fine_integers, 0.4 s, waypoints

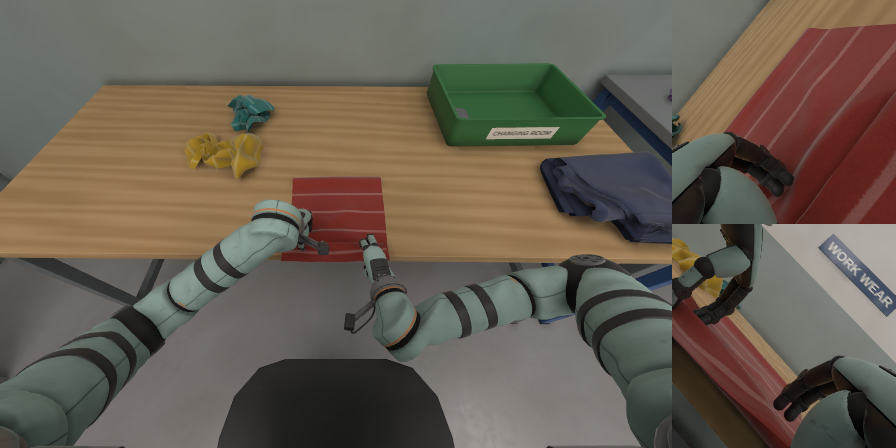R 401 -68 14, 54 7 -84, 83 10 54, 40, tips 13 13 105, 18 65 105, 3 66 105. L 450 73 14, -5 1 -100, -99 13 5, 40, tips 12 -13 105, 18 -66 105, 4 -66 105. Base. Head 0 48. Camera 146 0 535, 55 0 -84, 0 -100 0
40143,-6786,1419,17917,20249,6041,4000,1299,1286,10462,1785,6519,10520,338,6573,10540,45038,7315,1382,20542,-23326,-607,4017,1248,-1303,10466,1763,-6561,10507,388,-6600,10495,0,0,0,-7,8390

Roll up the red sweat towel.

40730,-6804,1477,17924,20267,6016,4046,1281,1231,10478,1790,6561,10518,339,6572,10544,45060,7334,1228,20526,-23307,-646,4061,1242,-1308,10467,1760,-6608,10525,288,-6602,10496,-10,-1,-1,-19,8389
